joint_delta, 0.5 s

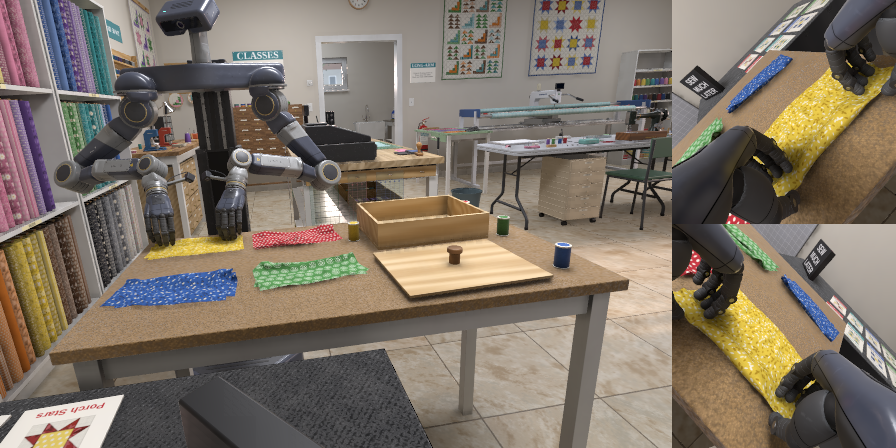R joints 84 47 -138 130 -4 -66 57, 328 -116 15, 7 2 -100, 96 26 7, 19, tips 16 32 123, 21 65 125, 4 67 125, -12 63 122, -28 65 109. L joints 70 32 -132 125 -10 -78 57, 327 50 15, 7 -2 -100, -96 25 -7, 22, tips 16 -29 123, 21 -65 125, 4 -68 125, -12 -64 122, -28 -66 109. Torso joints 563. Base. Camera 1497 207 360, -95 14 -28, 16 99 -5

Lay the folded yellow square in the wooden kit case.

R495497510496506500495491t500506500i500496500m500497500r500497500l500498500 L497498510495504503494490t500495500i500505500m500504500r500504500l501504500 B500500500
